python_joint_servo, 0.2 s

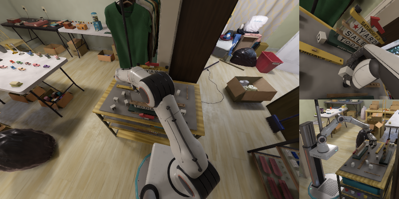R joints -47 45 77 -64 71 69, 615 406 108, -6 -16 -99, 93 -36 0, 21, tips 22 45 175, 33 88 177, 8 88 177, -14 60 80, -31 59 73. Torso joints 540. Base. Head 13 52. Camera 15 175 798, 59 13 -79, 22 -98 0
arm.servo_j([-0.825, 0.778, 1.351, -1.121, 1.234, 1.212])
arm.gripper.move(0.021)
arm.move_thumb(0.022, 0.045, 0.175)
arm.move_index(0.033, 0.088, 0.177)
arm.move_middle(0.008, 0.088, 0.177)
arm.move_ring(-0.014, 0.060, 0.080)
arm.move_little(-0.031, 0.059, 0.073)
torso.move(0.540)
base.move(0.000, 0.000, 0.000)
head.move(0.224, 0.914)

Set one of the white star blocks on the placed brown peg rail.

arm.servo_j([-0.826, 0.768, 1.278, -1.133, 1.439, 1.180])
arm.gripper.move(0.007)
arm.move_thumb(0.024, 0.068, 0.168)
arm.move_index(0.031, 0.075, 0.173)
arm.move_middle(0.008, 0.078, 0.173)
arm.move_ring(-0.014, 0.061, 0.079)
arm.move_little(-0.030, 0.059, 0.073)
head.move(0.222, 0.914)
